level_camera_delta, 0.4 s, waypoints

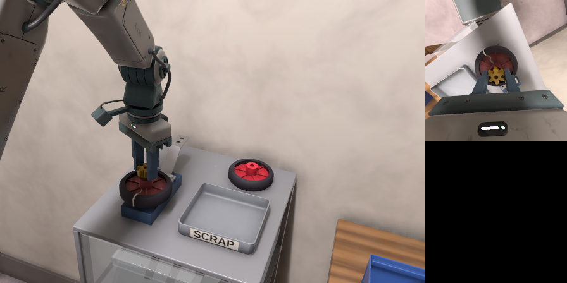R -105 490 702, 0 100 -1, -69 1 72, 34. Camera 1475, 3 51 86, 100 -7 0

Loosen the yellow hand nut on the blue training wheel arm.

R501500501500399501494
